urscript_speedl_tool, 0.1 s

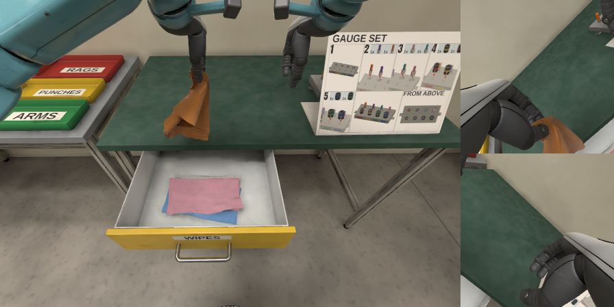R 131 208 405, -1 100 1, 1 -1 100, 30, tips 15 24 124, 21 69 125, 4 69 125. L -66 206 403, 0 100 0, 0 0 -100, 0, tips 16 -41 123, 19 -56 125, 5 -55 124. Base. Head 0 49. Camera 1311, 0 75 66, 100 0 0

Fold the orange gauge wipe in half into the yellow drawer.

speedl(in_tool([-0.046, -0.026, 0.033, -0.27, 0.38, 0.34]), a=5) # right
rq_move(137) # right
set_thumb([-0.001, -0.017, 0.002]) # right
set_index([0.000, 0.016, 0.000]) # right
set_middle([0.000, 0.022, 0.001]) # right
speedl(in_tool([0.001, -0.006, -0.020, 0.00, 0.00, 0.41]), a=5) # left
rq_move(255) # left
set_thumb([0.000, 0.000, 0.000]) # left
set_index([0.000, 0.000, 0.000]) # left
set_middle([0.000, 0.000, 0.000]) # left
set_base([0.000, 0.000, 0.00])
set_head([0.00, 0.00])
